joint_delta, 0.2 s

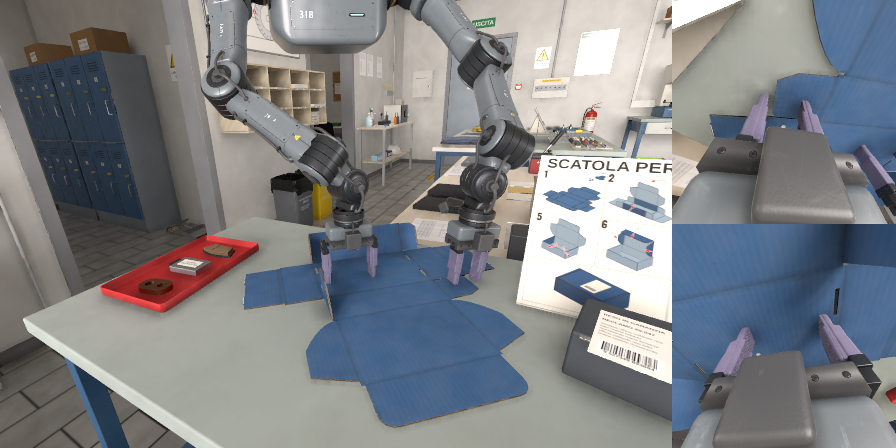R joints 35 10 -71 56 -56 -44 111, 405 -52 15, 0 0 -100, 2 -100 0, 94. L joints 43 19 -73 44 -54 -23 100, 489 185 17, 0 -8 -100, 2 -100 8, 44. Torso joints 644. Base. Camera 1039 -203 377, -92 18 -35, 20 98 -4

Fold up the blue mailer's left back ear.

R498497491484520509485500 L499489500488506501497500 T499 B500500500
